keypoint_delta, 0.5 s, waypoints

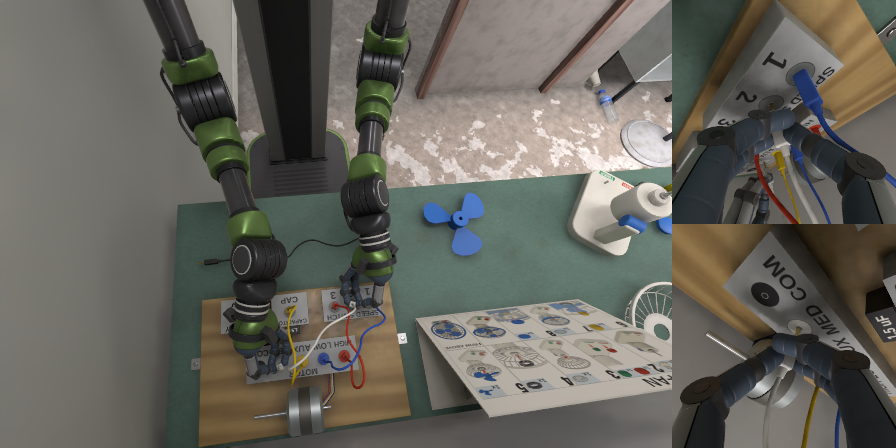R -78 701 -49, 26 79 -55, 52 37 77, 0, tips 0 -9 143, 12 -1 144, -12 13 147. L 89 703 75, -21 79 -58, 64 -34 -69, 0, tips 0 8 143, 12 0 144, -12 -14 148. Base. Camera 776, 6 94 34, 100 -6 0

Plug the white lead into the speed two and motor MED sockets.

R503504503494500498494501498t500506497i500497499m500488495 L503507504497498497496498497t500485492i500509495m500519491 B500500500
